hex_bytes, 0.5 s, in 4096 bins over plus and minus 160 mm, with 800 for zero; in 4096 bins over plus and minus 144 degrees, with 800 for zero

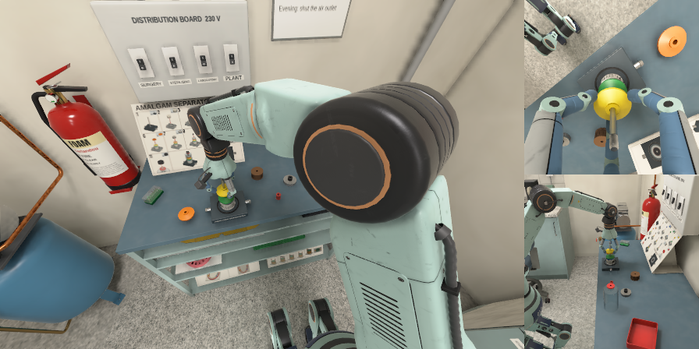R -125 456 374, -1 100 0, -61 0 79, 49, tips 0 -31 146, 29 17 146, -28 16 147. Base. Head -11 46. Camera 573, 0 72 70, 100 0 0

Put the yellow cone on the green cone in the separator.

7FC807933800800800C2D800800800800800800800800800800800800800800
